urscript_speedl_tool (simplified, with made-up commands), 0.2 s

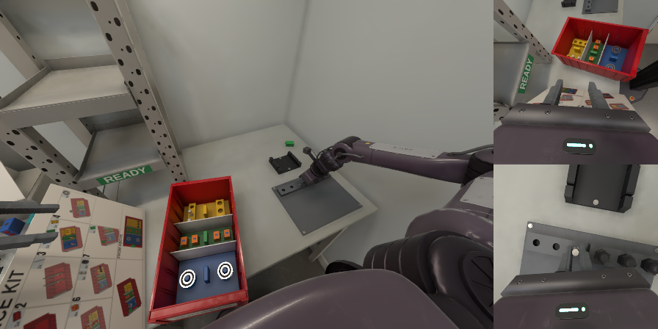R 254 603 493, -25 92 30, 77 0 63, 13. L -388 310 148, 46 77 45, 46 23 -86, 50. Base. Head -24 45. Camera 646, 0 71 70, 100 0 0

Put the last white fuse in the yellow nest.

right: speedl(in_tool([0.010, 0.000, -0.021, 0.00, 0.00, 0.00]), a=5)
right: rq_move(255)
left: speedl(in_tool([0.000, 0.000, 0.000, 0.00, 0.00, 0.00]), a=5)
left: rq_move(140)
set_base([0.000, 0.000, 0.00])
set_head([0.00, 0.00])
